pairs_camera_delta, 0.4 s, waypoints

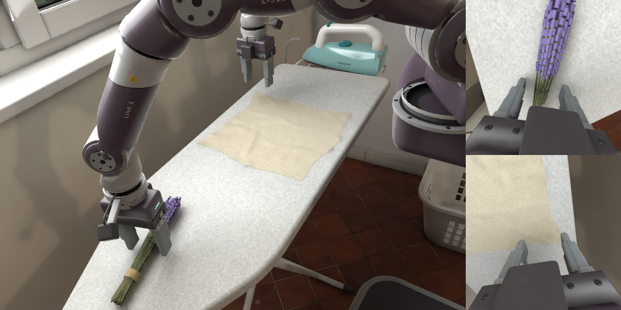R 72 -215 1086, 12 79 60, -80 -29 53, 60. L -157 165 715, 13 79 60, 95 8 -32, 60. Base. Camera 1445, -12 -79 -60

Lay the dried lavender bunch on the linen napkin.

R: position x=+0 y=+0 z=+0 | L: position x=+1 y=+4 z=+3 rotation rx=+0.0 ry=-0.1 rz=+0.2 | base forward=+0 left=+0 turn_left=+0.0
